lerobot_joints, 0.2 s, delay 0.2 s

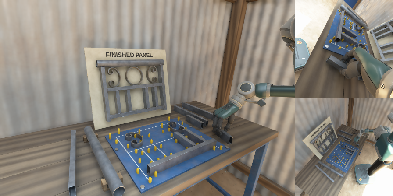R joints -55 28 39 121 80 -61 -64, 200 -354 31, 0 -1 -100, 78 62 0, 13, tips 15 34 124, 24 62 125, 7 62 125, -10 40 64, -21 39 58. Torso joints 749. Base. Camera 265 415 400, 37 -88 -30, -92 -40 3
{"j1.pos": -55.5, "j2.pos": 27.9, "j3.pos": 39.1, "j4.pos": 120.6, "j5.pos": 79.8, "j6.pos": -60.8, "j7.pos": -63.6, "grip.pos": 14, "thumb_x.pos": 15.3, "thumb_y.pos": 33.6, "thumb_z.pos": 124.1, "index_x.pos": 23.6, "index_y.pos": 61.8, "index_z.pos": 125.2, "middle_x.pos": 6.6, "middle_y.pos": 61.9, "middle_z.pos": 125.1, "ring_x.pos": -10.1, "ring_y.pos": 40.0, "ring_z.pos": 64.2, "little_x.pos": -21.2, "little_y.pos": 39.1, "little_z.pos": 58.3, "t1.pos": 749.0, "forward.pos": 0.0, "left.pos": 0.0, "turn_left.pos": 0.0}

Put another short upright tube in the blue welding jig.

{"j1.pos": -52.2, "j2.pos": 24.3, "j3.pos": 45.3, "j4.pos": 126.0, "j5.pos": 78.6, "j6.pos": -70.5, "j7.pos": -60.0, "grip.pos": 0, "thumb_x.pos": 16.3, "thumb_y.pos": 48.6, "thumb_z.pos": 119.5, "index_x.pos": 22.7, "index_y.pos": 55.3, "index_z.pos": 123.2, "middle_x.pos": 6.4, "middle_y.pos": 54.7, "middle_z.pos": 122.3, "ring_x.pos": -10.0, "ring_y.pos": 40.0, "ring_z.pos": 60.0, "little_x.pos": -20.4, "little_y.pos": 39.6, "little_z.pos": 54.8, "t1.pos": 749.5, "forward.pos": 0.0, "left.pos": -0.1, "turn_left.pos": 0.0}
